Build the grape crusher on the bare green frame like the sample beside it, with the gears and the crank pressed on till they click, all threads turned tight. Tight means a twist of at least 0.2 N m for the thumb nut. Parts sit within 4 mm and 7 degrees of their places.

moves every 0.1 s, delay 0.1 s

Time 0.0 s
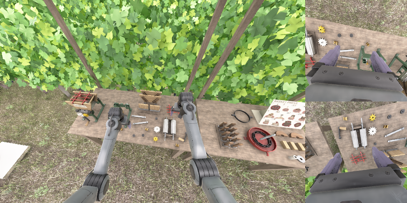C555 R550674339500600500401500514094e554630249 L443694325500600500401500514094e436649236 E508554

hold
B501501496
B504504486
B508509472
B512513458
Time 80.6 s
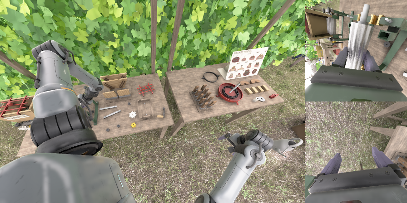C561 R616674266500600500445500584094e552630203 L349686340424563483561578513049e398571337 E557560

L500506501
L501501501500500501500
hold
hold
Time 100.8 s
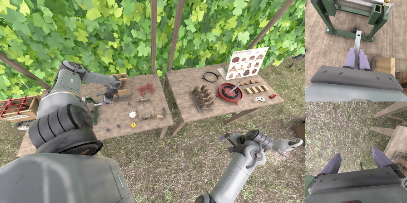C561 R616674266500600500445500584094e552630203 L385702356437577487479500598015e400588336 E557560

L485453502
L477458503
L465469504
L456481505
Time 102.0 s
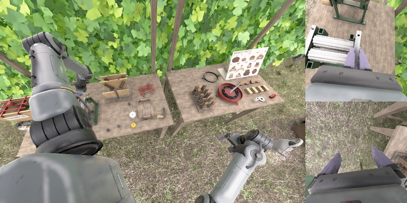C561 R616674266500600500445500584094e552630203 L340679360438577486478500598015e398561337 E557560

L499507500
hold
hold
hold
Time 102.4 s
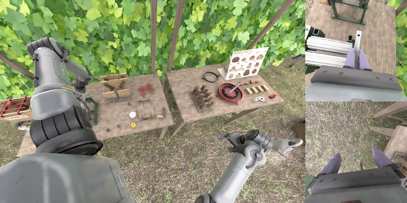C561 R616674266500600500445500584094e552630203 L337683361437577486478500598015e397565337 E557560

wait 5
L500501500
L501503500500500499500
L501505500
L500505500
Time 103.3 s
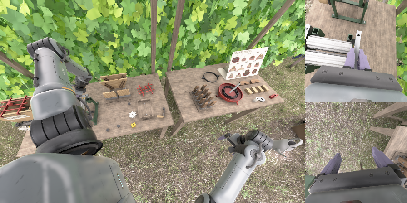C561 R616674266500600500445500584094e552630203 L337684361438577486478500598015e397565337 E557560

L500505500
L500505500
L500505500
L500505500
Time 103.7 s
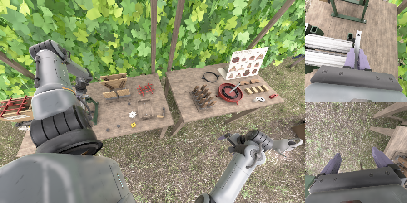C561 R616674266500600500445500584094e552630203 L337686361438577486478500598015e397567337 E557560

L500505500
L500505500
L500505500
L500505500
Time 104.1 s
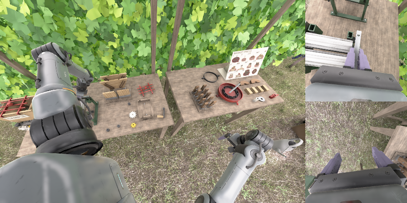C561 R616674266500600500445500584094e552630203 L337689361438577486478500598015e397570336 E557560

L500503500
L500501500
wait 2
L500500500500500500510
L500500500500500500506
hold
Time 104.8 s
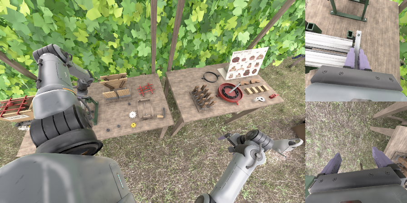C561 R616674266500600500445500584094e552630203 L337690361438577486478500598015e396571336 E557560

hold
hold
hold
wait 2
L501487499500500499500
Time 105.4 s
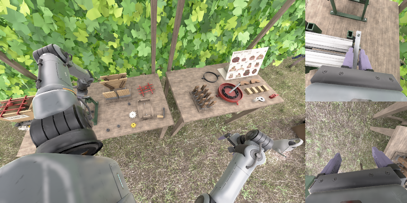C561 R616674266500600500445500584094e552630203 L337690361438577486478500598021e396571336 E557560

L504475496501500498504
L515477486502500495500
L530488472502500491507
L538496464502500489500e501465494
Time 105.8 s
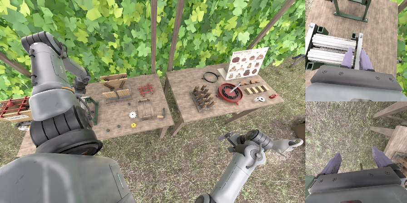C561 R616674266500600500445500584094e552630203 L342682356442581488478499598028e398560337 E557560

L539500462502500489504
L539503462502500489500
L539506461501500489503
L540512463501500489500
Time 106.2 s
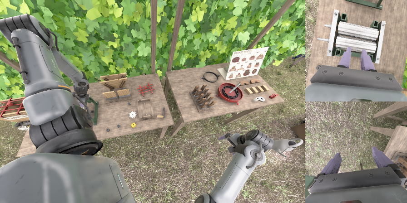C561 R616674266500600500445500584094e552630203 L359682340456589491479500598035e398546334 E557560

L538518464502499489503
L536524466502499489500
L534529468502500489504
L533532470502500489500
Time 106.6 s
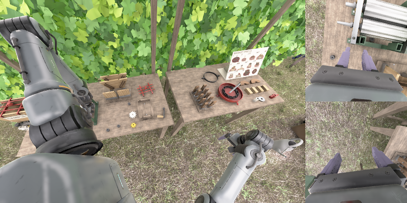C561 R616674266500600500445500584094e552630203 L376691325471596494478500598042e397547333 E557560

L532534470502500489503
L531535471503500489500
L530535471502500490503
L530534472502500490500
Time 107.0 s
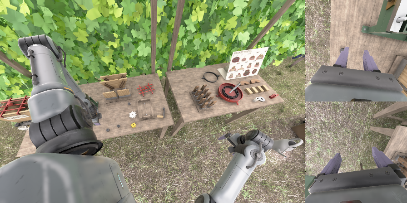C561 R616674266500600500445500584094e552630203 L388704313485599497478500598045e395561335 E557560

L529532474502500490500
L520527481502500493500
L510521490501500496500
L504512497
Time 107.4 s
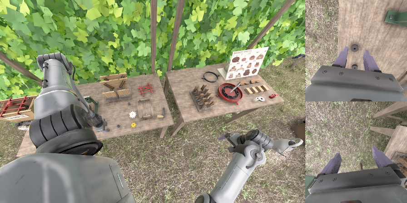C561 R616674266500600500445500584094e552630203 L400719302499600500478500598048e394578334 E557560

hold
hold
L500500500
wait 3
L500508500
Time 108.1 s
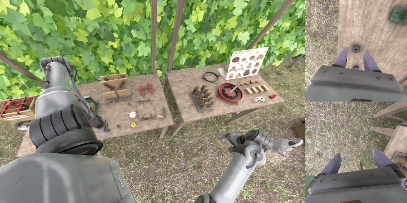C561 R616674266500600500445500584094e552630203 L401721302500600500478500598048e394582334 E557560

L500515500500500500489
L501517499
L500515500
L500509500
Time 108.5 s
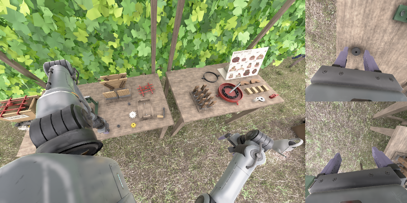C561 R616674266500600500445500584094e552630203 L401726301500600500478500598042e394586333 E557560

hold
hold
L499499501500500500463
hold
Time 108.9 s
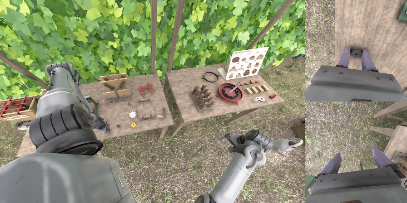C561 R616674266500600500445500584094e552630203 L401728301500600500478500598037e394589332 E557560

L500500500
hold
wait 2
L496489501500498500500
L490476502500495500500
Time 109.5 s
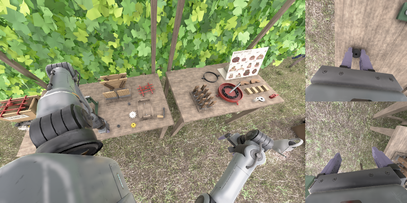C561 R616674266500600500445500584094e552630203 L401728302500600500478500598025e394588332 E557560

L478467504500489500500
L469463505500484500500
L465461507500481500500
L464461507500481500500
